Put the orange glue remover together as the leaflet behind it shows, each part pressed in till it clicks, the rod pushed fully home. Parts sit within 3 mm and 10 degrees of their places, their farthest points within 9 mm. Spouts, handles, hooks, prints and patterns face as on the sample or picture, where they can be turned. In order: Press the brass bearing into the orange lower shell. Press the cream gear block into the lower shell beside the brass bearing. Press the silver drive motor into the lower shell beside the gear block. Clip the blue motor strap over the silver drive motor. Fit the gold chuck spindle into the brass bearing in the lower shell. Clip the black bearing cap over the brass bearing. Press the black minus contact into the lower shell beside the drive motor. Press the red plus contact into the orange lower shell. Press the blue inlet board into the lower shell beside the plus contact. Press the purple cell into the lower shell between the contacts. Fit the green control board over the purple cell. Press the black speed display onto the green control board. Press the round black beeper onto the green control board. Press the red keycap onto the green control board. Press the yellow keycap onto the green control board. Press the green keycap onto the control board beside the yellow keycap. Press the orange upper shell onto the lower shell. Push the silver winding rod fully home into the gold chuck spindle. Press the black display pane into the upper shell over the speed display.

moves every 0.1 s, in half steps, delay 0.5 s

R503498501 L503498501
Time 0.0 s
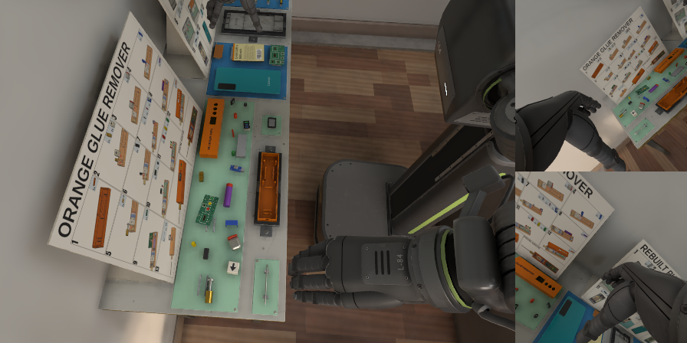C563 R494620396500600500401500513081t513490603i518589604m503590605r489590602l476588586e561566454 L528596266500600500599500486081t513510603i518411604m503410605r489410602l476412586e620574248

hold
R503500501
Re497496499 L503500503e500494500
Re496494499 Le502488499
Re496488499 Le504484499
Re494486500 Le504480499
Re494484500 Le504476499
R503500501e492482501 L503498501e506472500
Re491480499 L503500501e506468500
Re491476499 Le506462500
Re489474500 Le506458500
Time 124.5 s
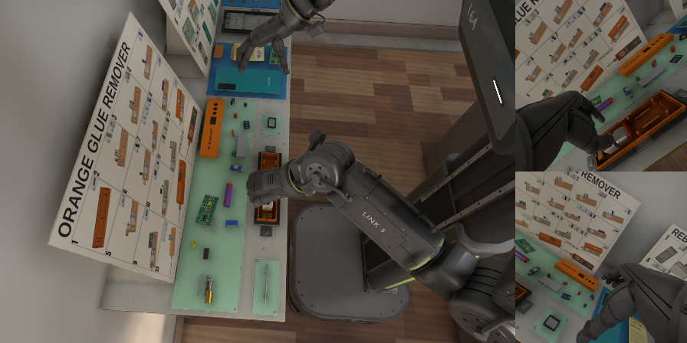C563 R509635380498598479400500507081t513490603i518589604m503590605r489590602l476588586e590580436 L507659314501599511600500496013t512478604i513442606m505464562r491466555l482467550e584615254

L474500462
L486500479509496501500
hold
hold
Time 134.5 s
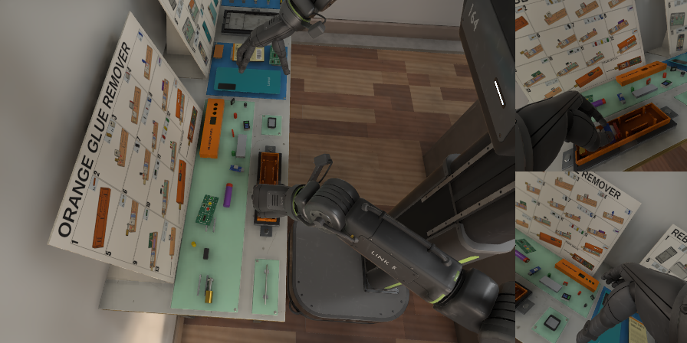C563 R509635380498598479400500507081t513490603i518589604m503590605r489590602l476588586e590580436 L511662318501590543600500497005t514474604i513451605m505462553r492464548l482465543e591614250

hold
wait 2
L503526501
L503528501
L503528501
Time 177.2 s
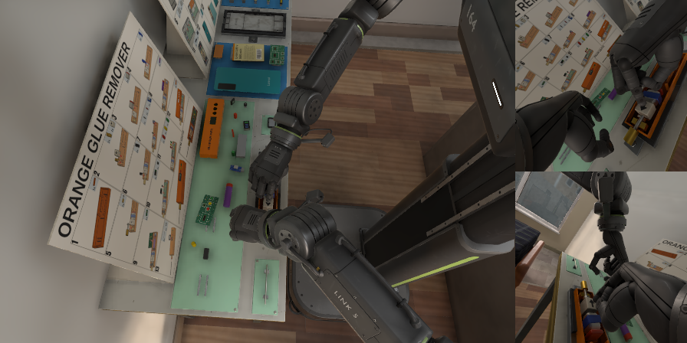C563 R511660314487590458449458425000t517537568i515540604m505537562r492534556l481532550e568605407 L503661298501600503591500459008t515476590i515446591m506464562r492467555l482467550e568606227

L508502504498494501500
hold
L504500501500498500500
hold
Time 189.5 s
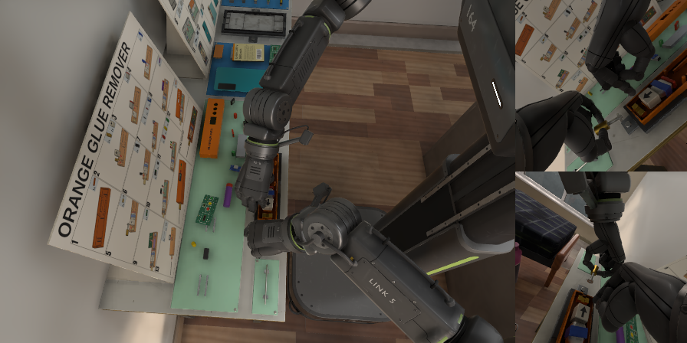C563 R508659309507598483468486406000t517537568i515538604m505537562r492534556l481532550e548601400 L509662292500600500599500489003t513473591i516453593m505462553r491464547l482465543e583609233

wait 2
R504504499
R508508497 Lt502493497i500507496
R511516494
R514520491
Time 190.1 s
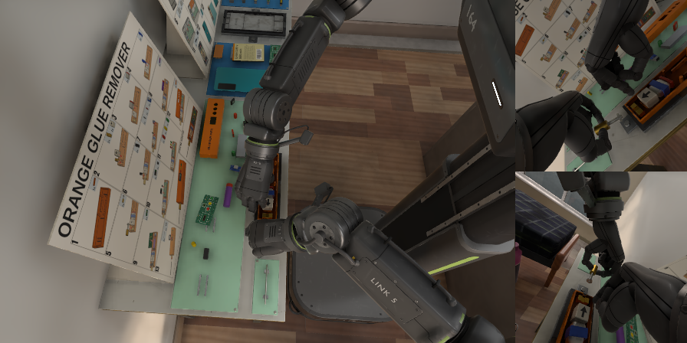C563 R508659309507598483468486406000t517537568i515538604m505537562r492534556l481532550e548601400 L509662292500600500599500489003t513473591i516453593m505462553r491464547l482465543e583609233

R515522488
R513522489
R510520492
R506516498
R504512501
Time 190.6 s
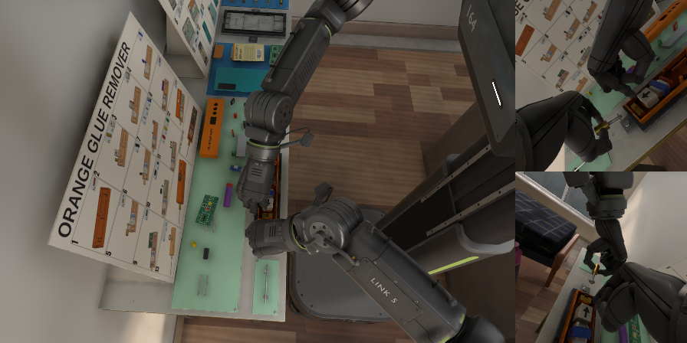C563 R509660309507598483468486406000t517537568i515538604m505537562r492534556l481532550e549601400 L509662292500600500599500489003t514473591i515453592m505462553r491464547l482465543e583609233

R503510501
R503510501i499503501
R503512501
Ri499504501 L500500500
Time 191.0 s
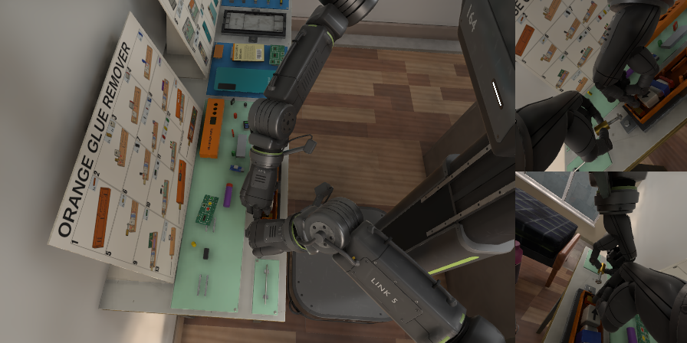C563 R510664307507598483468486406000t517537568i515538604m505537562r492534556l481532550e550603398 L509662292500600500599500489003t514473591i515453592m505462553r491464547l482465543e583609233

Ri499503501
hold
Ri499504501
hold
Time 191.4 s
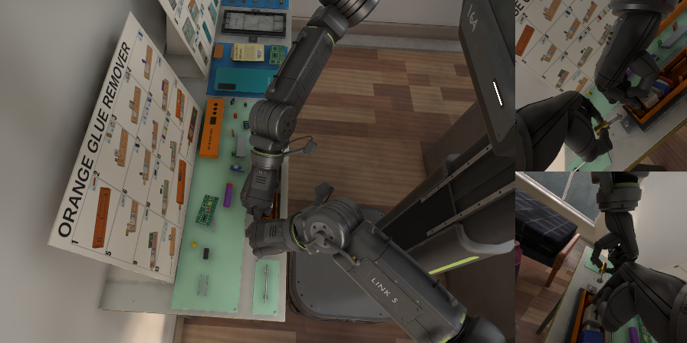C563 R510664307507598482468485406000t517536568i515537604m505537562r492534556l481532550e550603397 L510662292500600500599500489003t514473591i515453592m505462553r491464547l482465543e583609233

Ri499505502
hold
Ri499506502
R503516501i499506502
R503518501
R503522501i499507502
R503524503i499508502
hold
R503524503i498511503
Ri498512503
Ri498513504
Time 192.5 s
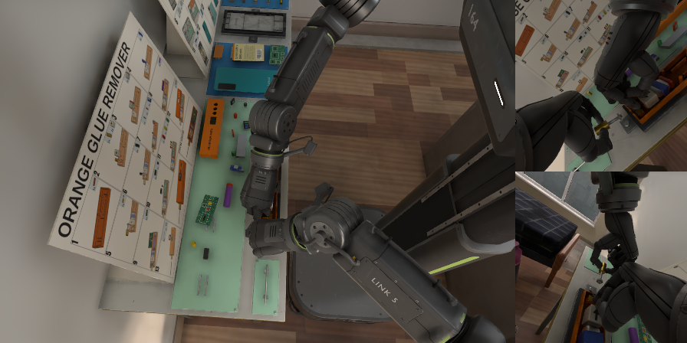C563 R510664307507598482468485406000t517537568i515537603m505537562r492534556l481532550e550603397 L509662292500600500599500489003t514473591i515453592m505462553r491464547l482465543e583609233

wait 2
Ri498512503
Ri498513503
R503526503
R503528501i498512503
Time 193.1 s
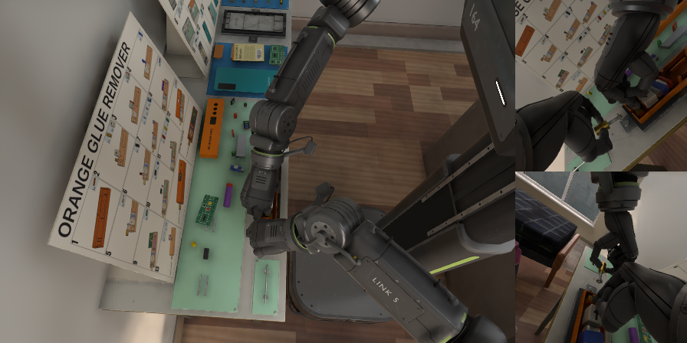C563 R510664307506598482468485406000t517536568i515537603m505537562r492534556l481532550e550603397 L510662292500600500599500489003t514473591i515453592m505462553r491464547l482465543e583609233

Ri498513503
R503530501
hold
Ri498514504
Ri498515504
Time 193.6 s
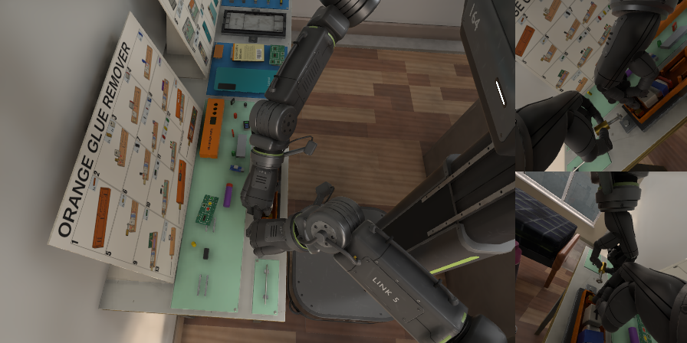C563 R510664307506598482468485406000t517536568i515537603m505537562r492534556l481532550e550603397 L510662292500600500599500489003t514473591i515453592m505462553r491464547l482465543e583609233

hold
Ri497518504
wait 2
Ri497519504
R503526501
R502520499
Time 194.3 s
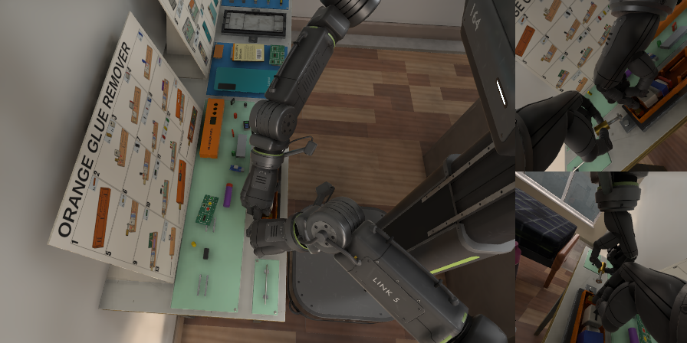C563 R510664307506598482468484407000t517537568i515537603m505537562r492534556l481532550e550603397 L510662292500600500599500489003t514473591i515453592m505462553r491464547l482465543e583609233

R502510499
R502496499
R500480500
R499466504498500501500 L500500500t500493497i502508495
R499456515496500501500i499504501 L501500504
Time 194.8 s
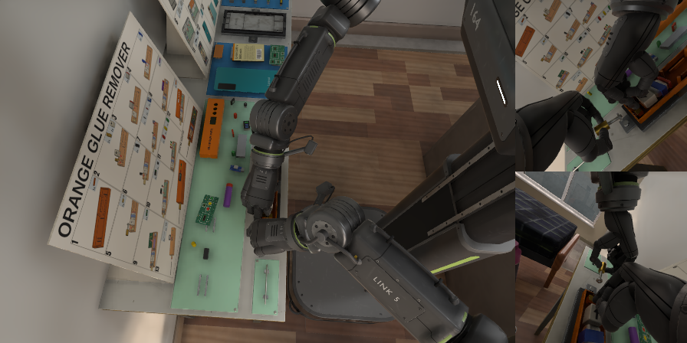C563 R510664308506598482468485406000t517537568i515538604m505537562r492534556l481532550e550603397 L510662292500600500599500489003t514473591i515453592m505462553r491464547l482465543e583609233

R500462532492500503500i501495499 L505498513503498501500
R501474540489500504500i502490498 L507498525504496501500
R501486538489500504500i502490498 L506500536506494500500e498510524
R500494525 L504504541508494499500
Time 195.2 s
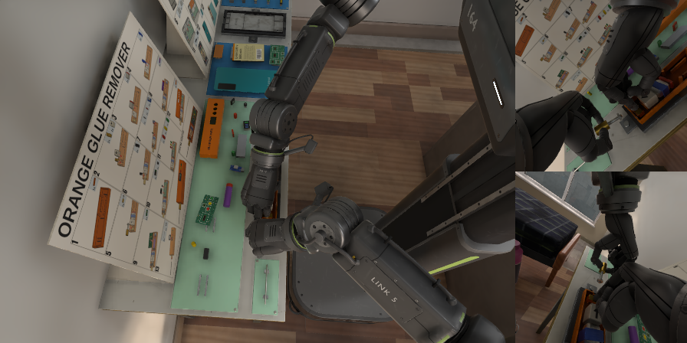C563 R511664308507598483468486406000t517537568i513548607m505537562r492534556l481532550e550603398 L509662292500600500599500489003t514473591i515453592m505462553r491464547l482465543e583610233

R500498513i500497499 L502508535506494500500
L503510527
L503508516
L503506509502498499500
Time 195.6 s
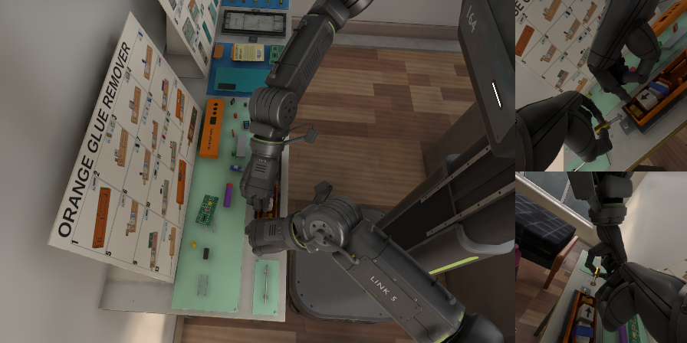C563 R510658312506598479468482407000t517537568i514545606m505537562r492534556l481532550e551600405 L510662294500600501600500490003t514473591i517453592m505462553r491464547l482465543e583610235

R503500501
hold
hold
hold
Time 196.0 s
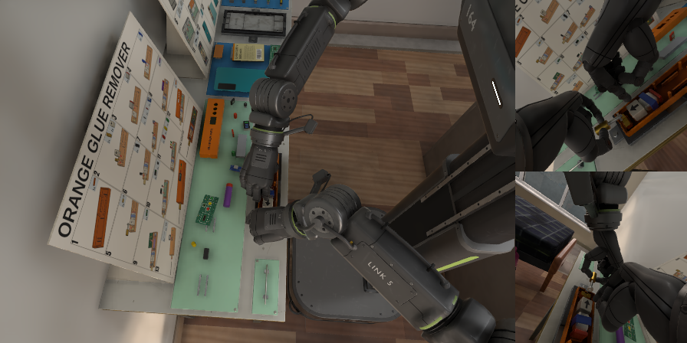C563 R510657314505597476469479407000t517537568i514540605m505537562r492534556l481532550e552599406 L510663300500600504600500493003t514473591i517453592m505462553r491464547l482465543e583612239

L502500499
hold
hold
hold
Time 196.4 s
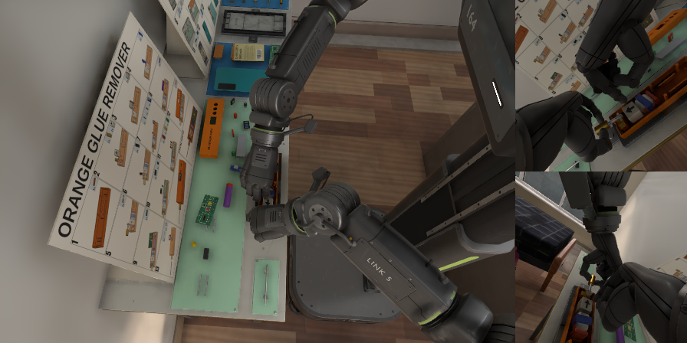C563 R510657314505597476469479407000t517537568i514540605m505537562r492534556l481532550e552599406 L510664301500600505600500494003t514473591i517453592m505462553r491464547l482465543e583612240

hold
hold
R501500497
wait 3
L502500499
L502502499504500501500
L502504499506500500500
L502508499513500500500
L500512500515498499500
L500514500517498500500
L501514502515498499500
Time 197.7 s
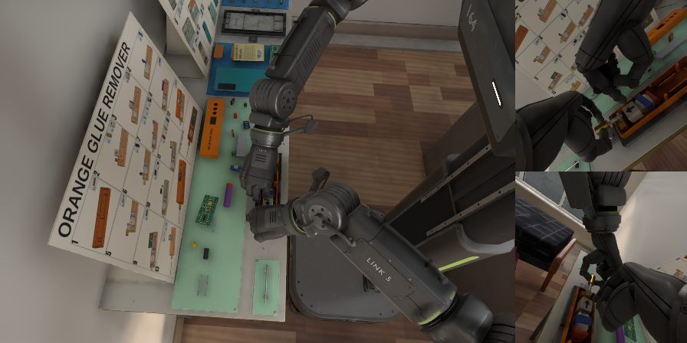C563 R510658314505597476469479407000t517537568i514540605m505537562r492534556l481532550e552599406 L510664300500600505600500494003t514473591i517453592m505462553r491464547l482465543e583612240

L501512502
L501508502
L503506501503500501500
L503506501
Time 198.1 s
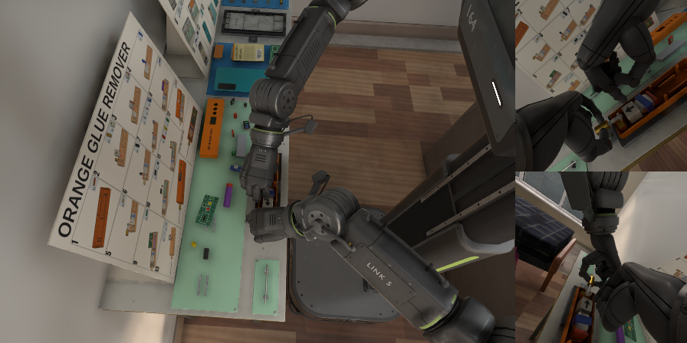C563 R510658314505597476469479407000t517537568i514540605m505537562r492534556l481532550e552599406 L510665301501600510600500494003t514473591i517453592m505462553r491464547l482465543e584612239

hold
L502504499
hold
hold
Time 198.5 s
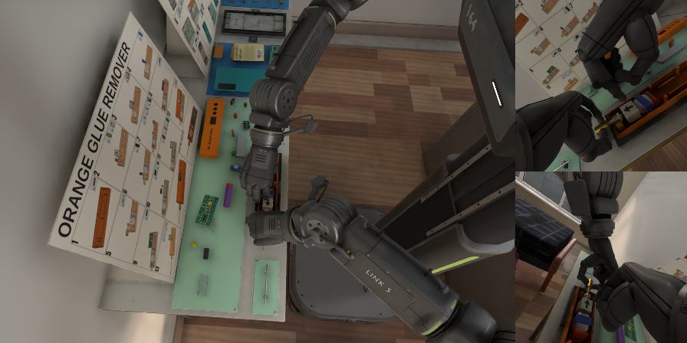C563 R510658314505597476469479407000t517537568i514540605m505537562r492534556l481532550e552599406 L510667301501599516600500495003t514473591i517453592m505462553r491464547l482465543e584611238

hold
Lt501493497i500507496
hold
hold
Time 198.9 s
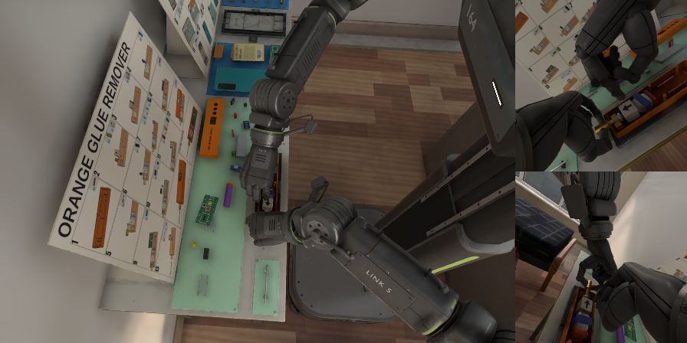C563 R510658314505597476469479407000t517537568i514540605m505537562r492534556l481532550e552599406 L510668301500599517600501495003t514473591i517453592m505462553r491464547l482465543e584611238

hold
R503500497498502501500
R504502492494504502500 L502500499500498500500
R505506483489508504500
R506512475483512506500 L502500499500496500500
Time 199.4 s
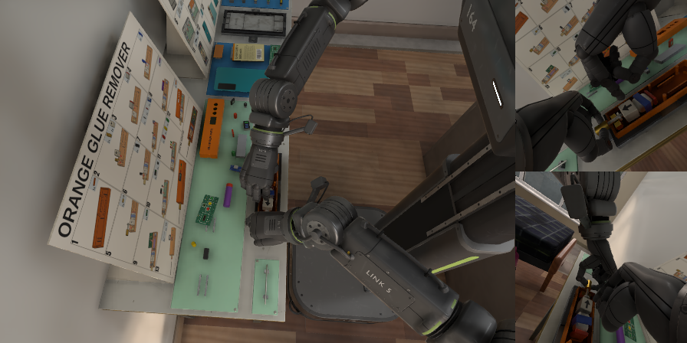C563 R510658314505597476469479407000t517537568i514540605m505537562r492534556l481532550e552599406 L510668301500599517600501495003t514473591i515453592m505462553r491464547l482465543e584611238

R507516470482512508500
R507520470482512508500
R504520480
R502520489
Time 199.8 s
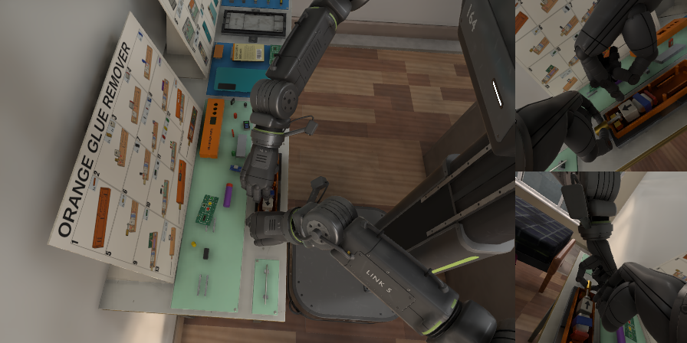C563 R510658313504597475468477408000t517537568i514540605m505537562r492534556l481532550e552600406 L510668301500599517600500495003t514473591i515453592m505462553r491464547l482465543e584611238

R502518495
R502514499498502501500
R502510499
R502506499
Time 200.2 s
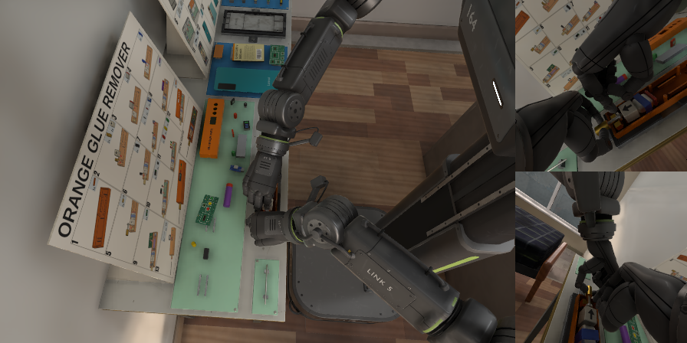C563 R510660309499594466463468413000t517537568i514540605m505537562r492534556l481532550e555603404 L510668301500599517600500496003t514473591i515453592m505462553r491464547l482465543e585612239

R502504499
hold
Ri500499500
hold
